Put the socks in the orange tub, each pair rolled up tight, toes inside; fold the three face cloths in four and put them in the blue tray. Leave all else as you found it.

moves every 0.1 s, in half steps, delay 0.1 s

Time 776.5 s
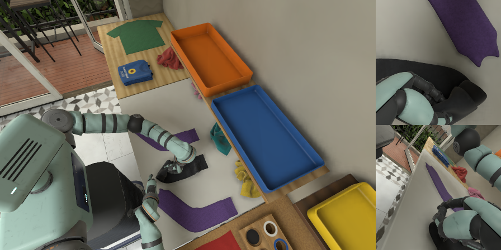C559 R466717295499598518498482598000t528565579i524593602m505534554e482685193 L481720318420559513447421530011t513473605i518450605m503449605e443681361

hold
R515496508
R532496514
R535498517
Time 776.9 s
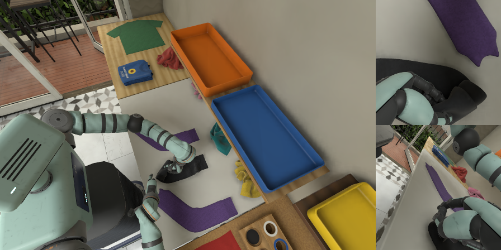C559 R467717296499598518498482598000t528565579i524593602m505534554e483684193 L481720318421559513446421531011t513473605i518450605m503449605e443681362

R535500517
R525514512e500508508
R517528506
R517524501
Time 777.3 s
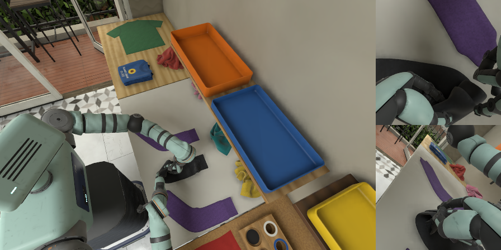C559 R475719299499598518498482598000t528565579i524593602m505534554e485683196 L481720318421559513446421531011t513473605i518450605m503449605e443681362

R519512497
R520508495
R520506495
R520506495
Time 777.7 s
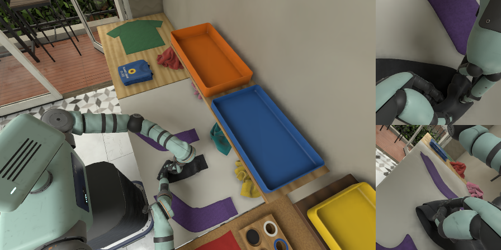C559 R479723298499598518497482598000t528565579i525593602m505534554e484683195 L481720318421559513446421531011t513473605i518450605m503449605e443681362

R517506495i499499500
R511504498i498499500 L496494501t500499499i500501499m500499500
Ri497498500 L493492501t500501499i500500499
L491492502499500501500t500504500i500497500m500495501
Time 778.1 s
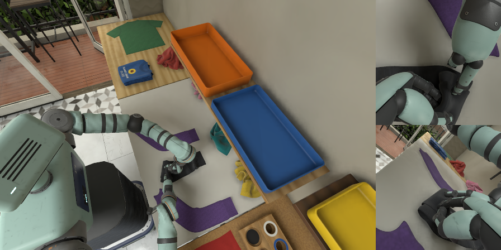C559 R483725297499598518497482598000t528565579i527593601m505534554e484682194 L481720318421560513446421530013t513473605i518447606m503449605e443681362

Ri496498501 L493492504t500503500i500499500m500497501
Ri496499501 L494490503t499507500i500496500m500494500
L496490501t499503500i500499499m500498500
L507486499t500507500i500494499m500493500
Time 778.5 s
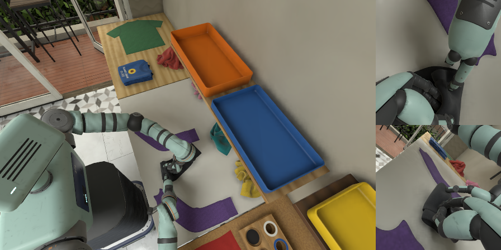C559 R483725297499598518497482598000t528565579i524592602m505534554e484682194 L480719318420559513447421531021t513477605i518443606m503444606e443681363

L521482497t500501500i500498499m500498500
L527482494t500506500i500493500m500493500
L524482494500500497500t500502500i500496500m500498500e519472485
Ri501500500 L511482498498498486500t500507500i500494500m500493500
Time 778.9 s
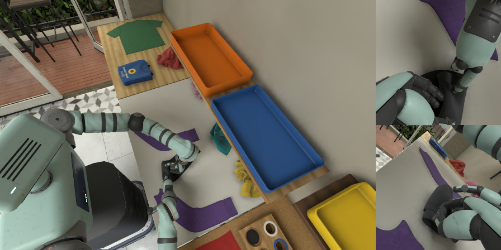C559 R483725297499598518498482598000t528565579i522592602m505534554e484682194 L484716317420559513447421531030t513482605i518438605m503439605e445677360

L497482503493496474500t500502500i500500501m500498500
R496496501 L490484504490494471500t500507500i500496500m500494500
Ri501501500 L490484504491494470500t500502500i500499500m500499500
L491484502491494470500t500507500i500494500m500494500
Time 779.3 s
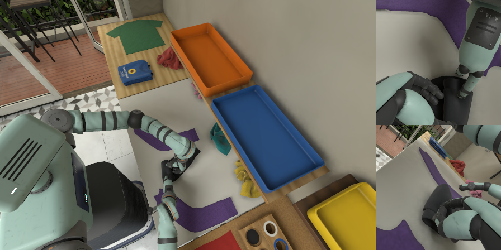C559 R483725297499598518498482598000t528565579i523592602m505534554e484682194 L486713317430571508435432533040t512487605i518434606m503434606e443678366

L490486501491494470500t500502500i500499500m500499500
Ri501500500 L489486502491494470500t500506500i500494500m500494500
L489486502490494471500t500502500i500498500m500498500e461542511
L487492504491494470500t500505500i500496500m500495500
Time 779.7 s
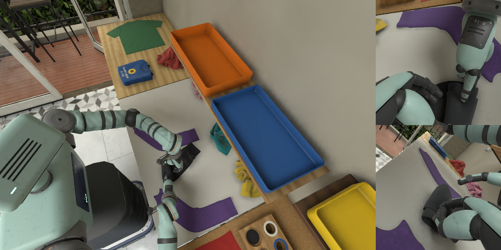C559 R483725297499598518498482598000t528565579i524593602m505534554e484682194 L485711317449586500419451533049t512491605i518430605m503430606e436685372

L484498504493496469500t500503500m500498500
L483500505493496469500i500498500m500497500
L483502505492494467500t501502500i500498500
L484502504492494467500
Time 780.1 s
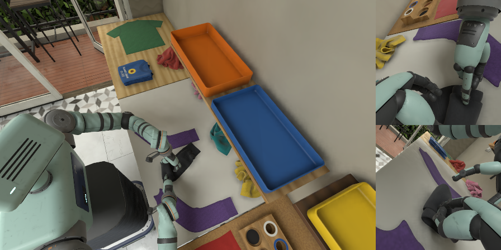C559 R483725297499598518498482598000t528565579i524593602m505534554e484682194 L483711318471595492409474532057t512495605i518426605m503426606e425695373

L484502504493496469500t500502500m500499500
L483502505493496469500i500499500e435548489
L483504505493494469500i500499500m500499500
L484504504493494469500
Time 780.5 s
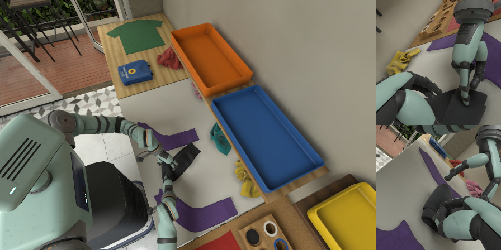C559 R483725297499598518498482598000t528565579i524593602m505534554e484682194 L480712318495599485404500529060t513497605i518424605m503425606e411706372

L484502504493496471500
L489500502495498480500
hold
hold
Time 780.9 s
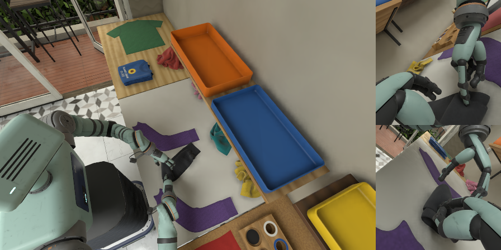C559 R483725297499598518498482598000t528565579i524593602m505534554e484682194 L478713319516597481406520526061t513498605i518424605m503424606e398713371

hold
L497502497502484496500
L494506497503470489500
L493508495506466486500
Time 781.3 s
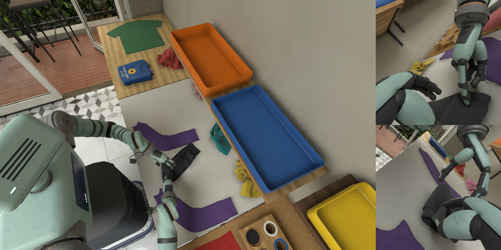C559 R483725297499598518498482598000t528565579i524593602m505534554e484682194 L478713319518597482405522521061t513498605i518424605m503424606e397714369

L495508494506466486500
L495508494506466486500
L495508494506466486500
L496508496506466486500e481512461
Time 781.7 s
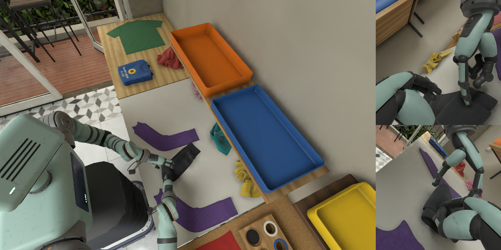C559 R483725297499598518498482598000t528565579i524593602m505534554e484682194 L478715318531595492405531497061t513498605i518424605m503424606e390720358

L496510496506468486500t500499500i500501500e492504483
L500514497505480487500t500497500i500502500m500501500e497500506
L503516500503494489500t500499500e496498520
L504518502502500490500t500497500i500502500
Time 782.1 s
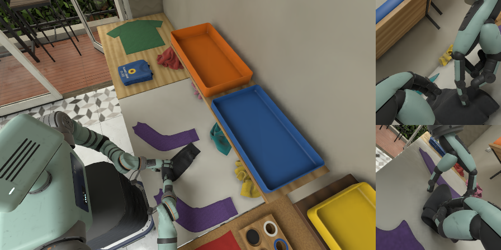C559 R483725297499598518498482598000t528565579i524593602m505534554e484682194 L478718318541591504411541479060t513497605i518425605m503424606e387721353

L504516504502500490500t500492500i500505500m500504499
L501510501t500497500i500503500m500504500
L499504501t500497500i500503500m500502500
Lm500502500
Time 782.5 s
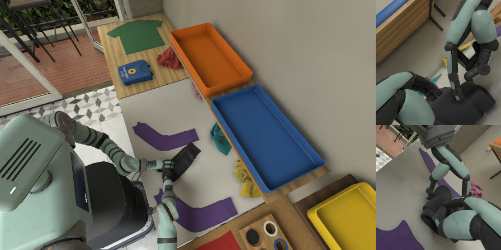C559 R483725297499598518498482598000t528565579i524593602m505534554e484682194 L479722318547588505414547479051t513492605i518429605m503427605e386721357

L499500501m500501500
R499488499 L500502500t500494500i500505500m500503500
R499478496 Lt500490499i500507499m500504499
R499476493 L499502501t501485498i500510499m500506499
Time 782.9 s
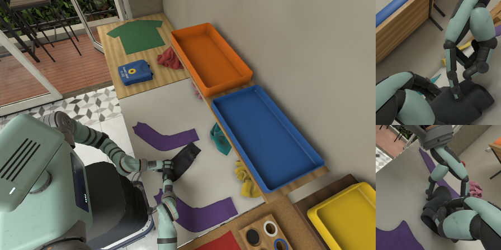C559 R483724297499598518498482598000t528565579i524593602m505534554e484681194 L479722318547588505414547479048t513490605i518431605m503429605e386721357

R502476493 L499502501t501484497i500511498m500508499
R509478489500492500500 Lt501487497i500510498m500508499
R515482484500484500500 L497500500t500490498i499508499m500508500
R519482482500482500500 Lt500493498i499507499m500507499
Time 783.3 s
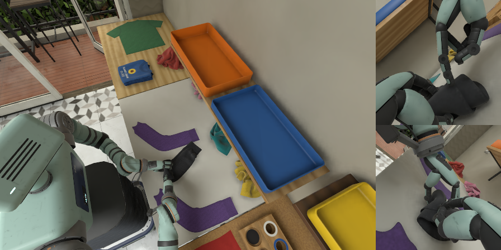C559 R484719295499598518495482598000t528565579i524593602m505534554e486677192 L480723318547588505414547479021t514474602i518443604m503437604e386721357

R521484481500482500500 L499500501t500494499
R521484481499482499500 L499502501t501493499i500507499m500505500
R521484484499484499500 Lt501493498i500507499
R512488492500490500500 Lt501492498i500508499m501504500
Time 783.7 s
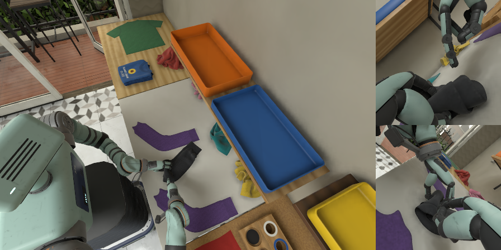C559 R489716291497598517482483597000t528565579i524593602m505534554e488669189 L480724318547588505414547479013t513470602i517446604m503444604e385721357

Lt501491497i500508498m501504499
Li500509498m500504499
R497498500 Lt501490497m500505499
hold
Li499509497
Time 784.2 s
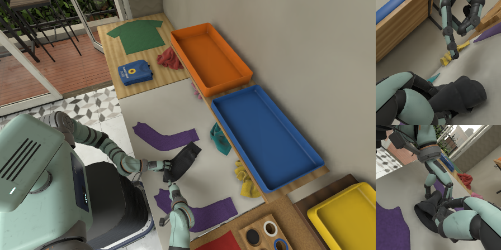C559 R491715289496598517478482596000t528565579i524593602m505534554e488668189 L480724318547588505414547479011t514470603i518447605m504447605e385721357

Lt500491497
Lt500493498i500507498
L499498501499498501500t500495499i500506499m500503500
L501494501495498510500t500496499i500505499m500502500
L504492502493496520500t500496499e522502477
L504492502492496524500t500497499i500504499e533500480
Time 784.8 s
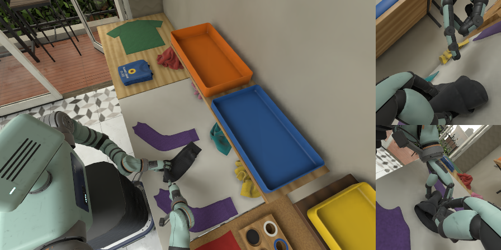C559 R491715289496598517478482596000t528565579i524593602m505534554e488668189 L480724318542591503412542477012t513472604i517448605m503447605e386721356

L504490502490496522500t500498500i500503500m500501500e537496488
L503490503490496522500t500499500i500502500e539494489
L504490504490496525500t500499500i500501500e542492489
L507490505487496528500e549490488
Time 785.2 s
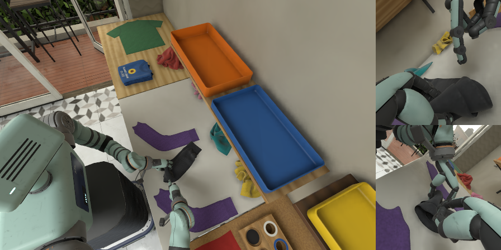C559 R491715289496598517478482596000t528565579i524593602m505534554e488668189 L481723318525597498407524472014t513474604i518448605m503447605e393720352

L507490505486496532500e553486487
L508488506484496533500e556484487
L508488506484496533500t500498500e554482488
L507490505484496533500e553480490
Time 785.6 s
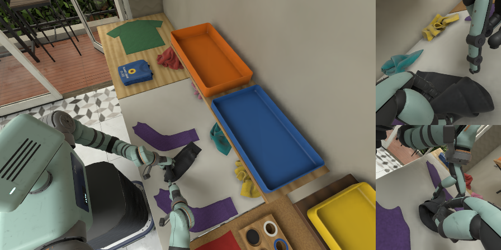C559 R491715289496598517478482596000t528565579i524593602m505534554e488668189 L482721319501599488405497468014t513474604i518448605m503447605e404718350

L508490503484496533500t500498500e550476492
L508490506484496533500e548474497
L508490506483496532500e548472508
L508494506483496532500e546468526
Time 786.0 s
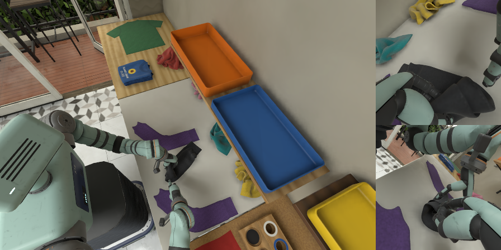C559 R491715289496598517478482596000t528565579i524593602m505534554e488668189 L484719320477594476411470467015t513475605i518448605m503447605e415713347

L508498506482498530500e545462546
L508500506480498532500e541456557
L508502506480496532500e538452557
L508500506480496532500e535450550
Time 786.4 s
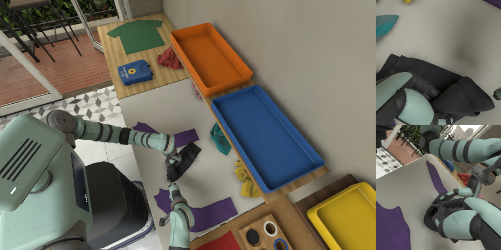C559 R491715290496598517478483596000t528565579i524593602m505534554e488668189 L485720320456582463422445471015t513475605i518448605m503447605e424705356

L508500506480498529500e532452541
L508500506480498529500e529458525
L507502507482496527500
L503500503488498516500
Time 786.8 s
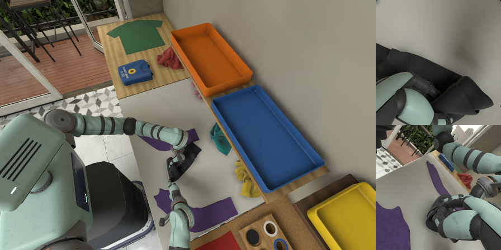C559 R491715289496598517478482596000t528565579i524593602m505534554e488668189 L487720321440563452438425479015t513475605i518448605m503447605e432694365

hold
hold
L496496501
hold
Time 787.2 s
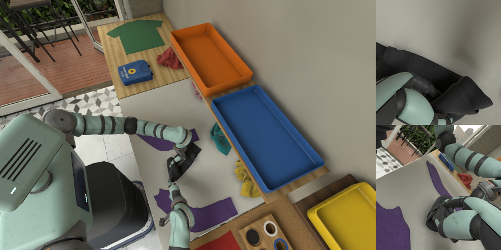C559 R491715289496598517478482596000t528565579i524593602m505534554e488668189 L488720321437559449442421481014t513475605i518448605m503447605e433693365

hold
hold
R495500513
R492504524
R489504529
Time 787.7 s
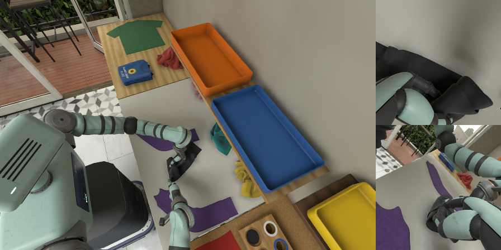C559 R490716290496598517478482596000t528565579i524593602m505534554e488669190 L488720321437559449442421481014t513475605i518448605m503447605e433693365

R492506529
R497516524
R506526519
R513522515
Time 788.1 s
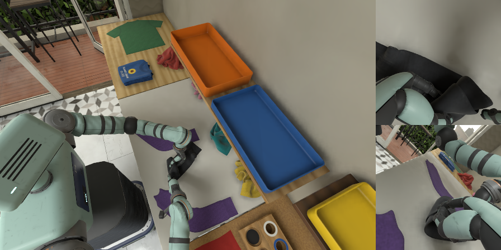C559 R490718296496598517478483596000t528565579i524593602m505534554e490672195 L488720321437559449442421481014t513475605i518448605m503447605e433693365

R519512515
R521506514
R519504515
R520504517
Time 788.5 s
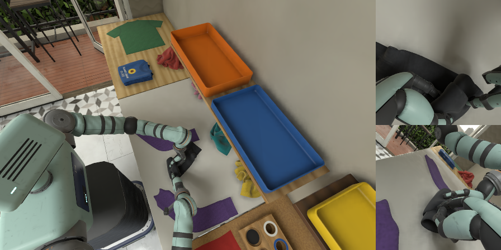C559 R494722299496598517478482596000t528565579i525593602m505534554e491675199 L488720321437559449442421481014t513475605i518448605m503447605e433693365

R519504515
R511502509i499500499 L496494498t500499500i500501500
Ri498501499 L493492498t500500499i500500499m500499500
L493492498t499504500i500497500m500495500
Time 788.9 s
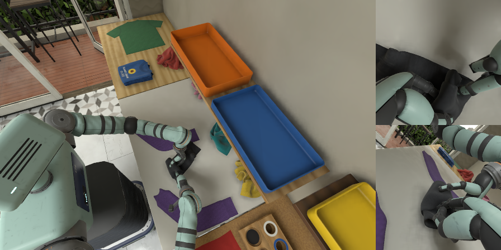C559 R498724302496598517477482596000t528565579i525591602m505534554e492677202 L487720321437559449442421481016t513475605i518446606m503448605e433693365

L494492500t499501500i500500499m500498500
L494490500t499506500i500495500m500494500
Ri499502499 L496490501t499502500i500498500m500498500
L507486507t500508499i501493500m500493500
